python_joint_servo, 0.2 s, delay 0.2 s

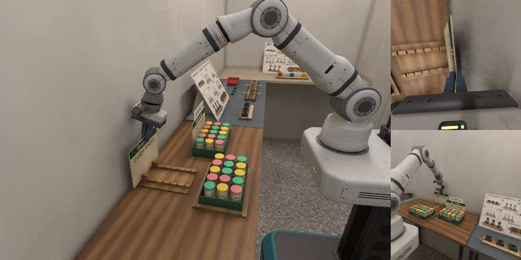R joints -9 45 78 -7 41 -70, 757 93 162, 29 -3 -96, 95 -11 29, 5. Torso joints 539. Base. Camera 441 801 569, 16 -88 -45, -99 -16 -4
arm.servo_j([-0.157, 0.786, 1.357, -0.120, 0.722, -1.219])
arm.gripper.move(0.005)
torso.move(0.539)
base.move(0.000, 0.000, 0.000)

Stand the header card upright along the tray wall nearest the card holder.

arm.servo_j([-0.164, 0.721, 1.412, -0.131, 0.711, -1.204])
arm.gripper.move(0.000)
